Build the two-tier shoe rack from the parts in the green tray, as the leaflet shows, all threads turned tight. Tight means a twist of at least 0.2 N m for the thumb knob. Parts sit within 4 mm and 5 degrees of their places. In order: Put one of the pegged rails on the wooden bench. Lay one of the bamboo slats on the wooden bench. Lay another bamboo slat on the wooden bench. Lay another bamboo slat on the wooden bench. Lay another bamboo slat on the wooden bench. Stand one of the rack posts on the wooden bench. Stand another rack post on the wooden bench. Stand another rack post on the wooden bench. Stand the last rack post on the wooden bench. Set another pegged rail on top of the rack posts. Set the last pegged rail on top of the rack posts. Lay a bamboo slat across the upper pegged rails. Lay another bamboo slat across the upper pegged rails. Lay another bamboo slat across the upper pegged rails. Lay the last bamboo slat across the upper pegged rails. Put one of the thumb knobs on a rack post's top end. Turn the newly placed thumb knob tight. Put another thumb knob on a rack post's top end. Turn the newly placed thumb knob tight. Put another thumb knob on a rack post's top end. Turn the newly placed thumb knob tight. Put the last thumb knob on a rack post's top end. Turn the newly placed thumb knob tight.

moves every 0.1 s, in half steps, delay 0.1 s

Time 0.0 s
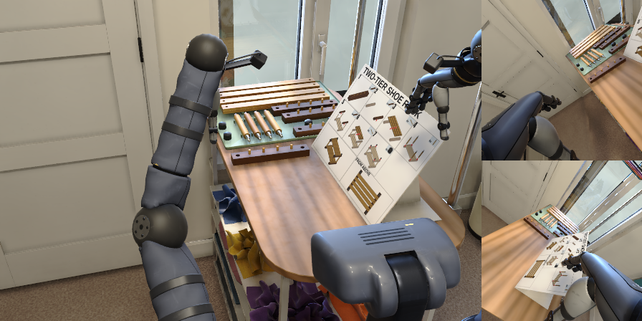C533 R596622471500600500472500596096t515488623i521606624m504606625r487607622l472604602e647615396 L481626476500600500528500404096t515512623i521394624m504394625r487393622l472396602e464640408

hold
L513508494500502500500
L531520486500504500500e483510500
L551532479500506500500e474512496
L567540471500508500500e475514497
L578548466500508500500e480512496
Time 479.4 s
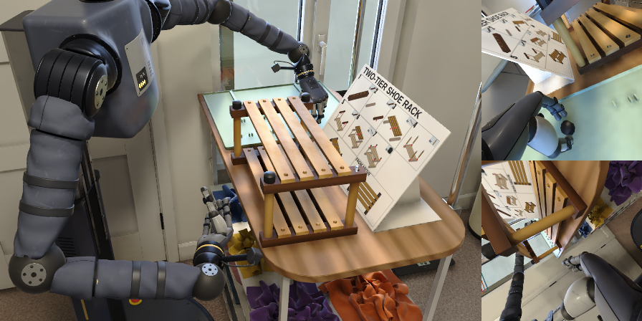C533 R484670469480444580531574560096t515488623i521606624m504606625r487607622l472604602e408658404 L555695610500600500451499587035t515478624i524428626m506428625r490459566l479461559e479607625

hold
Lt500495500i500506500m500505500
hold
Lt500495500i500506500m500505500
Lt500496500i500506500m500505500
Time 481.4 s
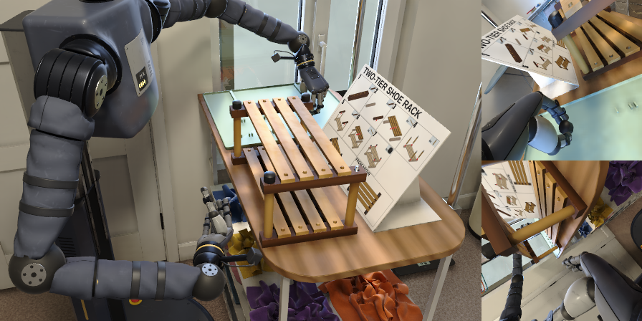C533 R484670469479444580531574560096t515488623i521606624m504606625r487607622l472604602e408658404 L555685610500600501451499587020t515472624i524438626m506437625r490459558l479459552e476602628

L501500498t502485496l500499499
Li499509497r500499499
L500494496m499507497
L501476487500492500500t502484495r500499499
L502454473500484500500r500499499
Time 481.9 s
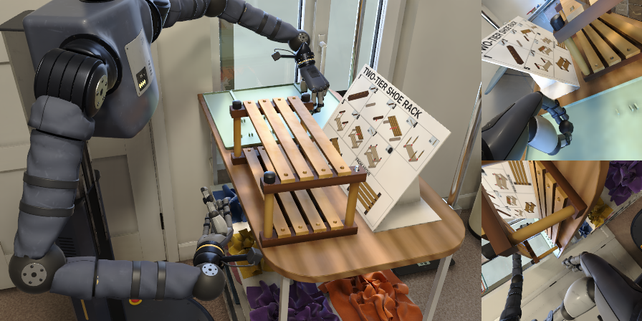C533 R484670469480444580531574560096t515488623i521606624m504606625r487607622l472604602e408658404 L555684609500600500450499587019t515472624i524438626m506437625r490458556l478458551e476602628

L501436455500476500500e471462519
L500424440500472500500i498509497e474458518
L501420432500470500500t503483495e475468514
L503420428500470500500e481476510
L506422425498470499500
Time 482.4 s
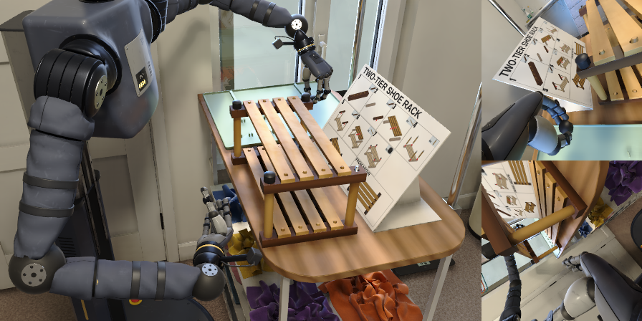C533 R484670469479444580531574560096t515488623i521606624m504606625r487607622l472604602e408658404 L556665595500600501431499572019t515472624i524438626m506437625r490457556l478458551e469593632

L505424422497470501500
L504428420499468502500
L504430418500468500500
L505436416500468500500
L505440412500468500500
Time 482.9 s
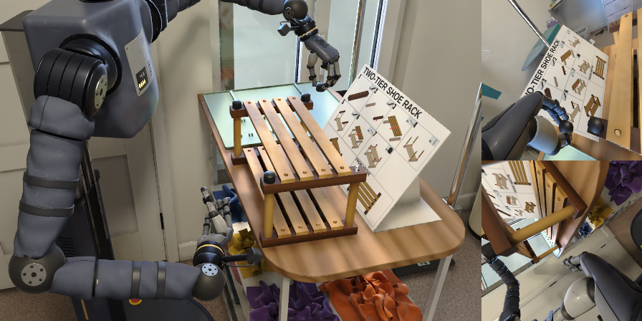C533 R484670469479444580531574560096t515488623i521606624m504606625r487607622l472604602e408658404 L557645573500600500414500550019t516472624i524438626m506437625r490457556l478458551e471589632

L507448406500468500500
L508458402500470500500e573482456
L508468398500470500500e579478447
L507478395500470500500e584478434
L508490393498472499500
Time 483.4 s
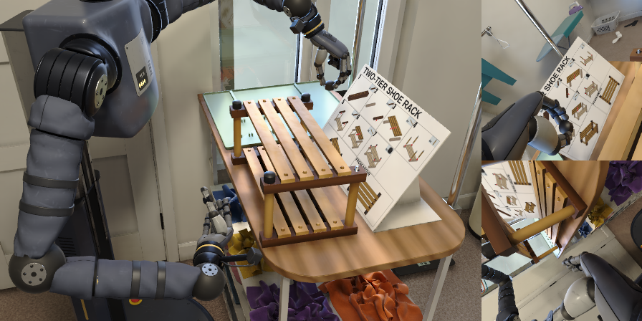C533 R484670469480444580531574560096t515488623i521606624m504606625r487607622l472604602e408658404 L559634547500600500403500524019t516472624i524438626m506437625r490457556l478458551e487584622

L508500392498472499500
L510508392500474500500
L510514394500474500500e573498398
L510516394500474500500e564500392
L510512394500474500500t501483495i498510497e556500380
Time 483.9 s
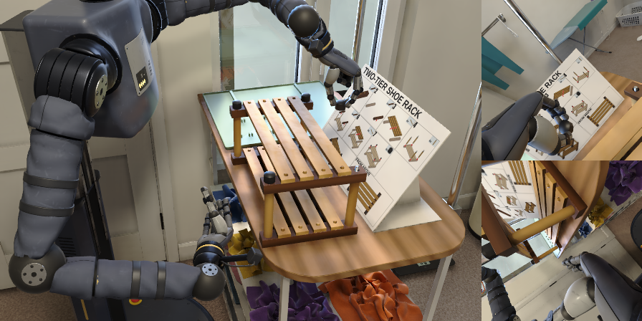C533 R484670469480444580531574560096t515488623i521606624m504606625r487607622l472604602e408658404 L561635518500600500400500499019t516472624i524438626m506437625r490457556l478458551e509583599

Re500502500 L508510393500472500500e547502376
L510508394500472500500e536506377
L511506397501472498500e525502370
L508514404501472498500
L507516417501474498500
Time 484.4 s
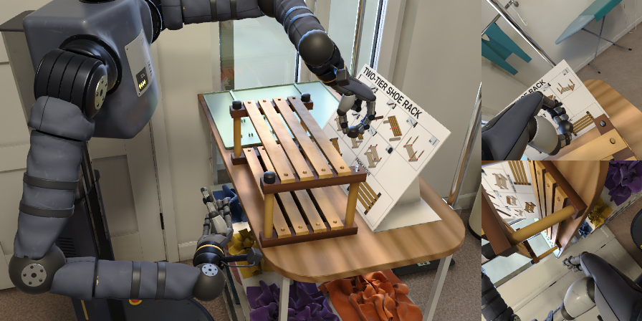C533 R484670469480444580531574560096t515488623i521606624m504606625r487607622l472604602e408658404 L564638490500600501404500473019t515472624i524438626m506437625r490457556l478458551e520583566

L505522433500478500500
L504528458498484499500
L502530479498490499500
L502520494
hold
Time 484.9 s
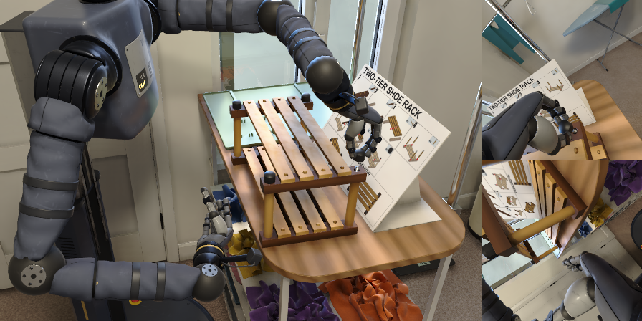C533 R484670469480444580531574560096t515488623i521606624m504606625r487607622l472604602e408659404 L565644477500600500409500458019t515472624i524438626m506437625r490457556l478458551e520588545

L500500500501500498500
hold
L498502499
L496510499
L496518499
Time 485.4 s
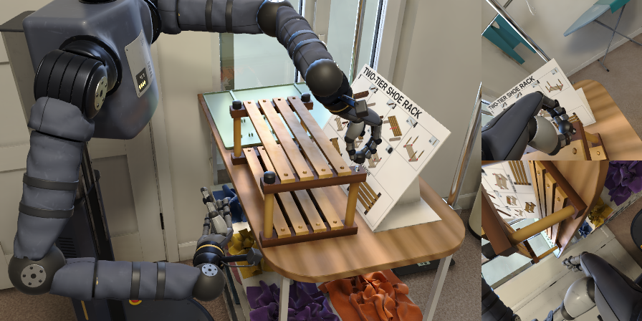C533 R484670469480444580531574560096t515488623i521606624m504606625r487607622l472604602e408659404 L565645477501600501409501458019t515472624i524438626m506437625r490457556l478458551e520589544

L498516499
L500512500
L500512500
L498512499
L500508500
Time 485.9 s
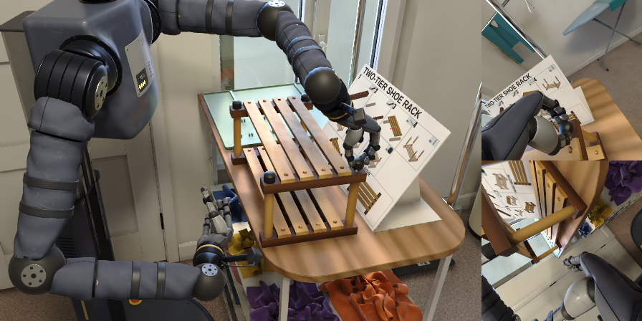C533 R484670469480444580531574560096t515488623i521606624m504606625r487607622l472604602e408659404 L565649477501600501409501458019t515472624i524438626m506437625r490457556l478458551e520591544

hold
L499500502
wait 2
L500504500e499494502
L502506501500508500500
L502506501499546502500
